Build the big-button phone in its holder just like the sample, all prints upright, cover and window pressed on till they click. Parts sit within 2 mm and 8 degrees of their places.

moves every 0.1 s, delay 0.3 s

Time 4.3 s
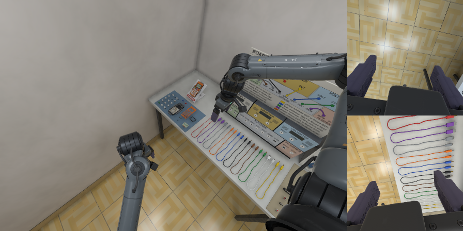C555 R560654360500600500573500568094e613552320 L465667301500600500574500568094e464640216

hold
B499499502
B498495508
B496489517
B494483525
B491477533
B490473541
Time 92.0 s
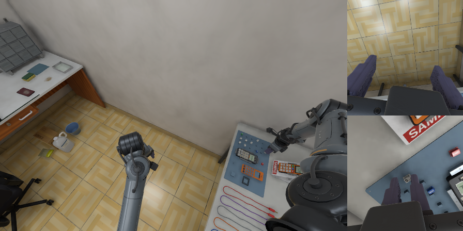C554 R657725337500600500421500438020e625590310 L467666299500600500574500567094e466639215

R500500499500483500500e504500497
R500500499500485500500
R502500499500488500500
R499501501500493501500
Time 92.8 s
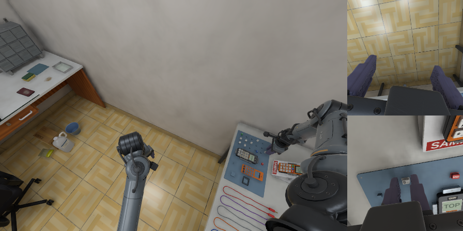C554 R657725336500600500454500411020e625590309 L467666300500600500574500567094e466639215

R502509500
R501509500
R500507499
R500504500
R500503500
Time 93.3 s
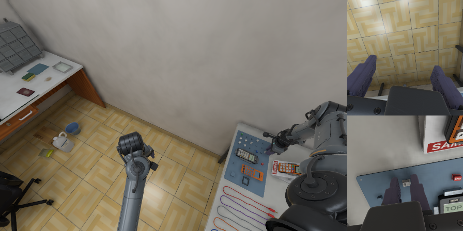C554 R658727336500600500453500412020e624592309 L467666299500600500574500567094e466639215

hold
R500500500
R500499500500500500489
hold
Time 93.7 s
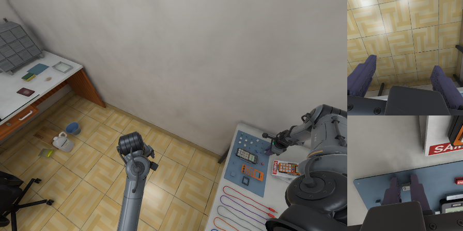C554 R658729336500600500453500412020e624595309 L467666299500600500574500567094e466639215

R500500500
hold
hold
hold
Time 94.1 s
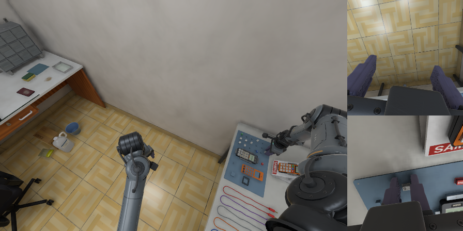C554 R658729336500600500453500412020e624595309 L467666299500600500574500567094e466639215

hold
R500497500
R500493500
R501488500
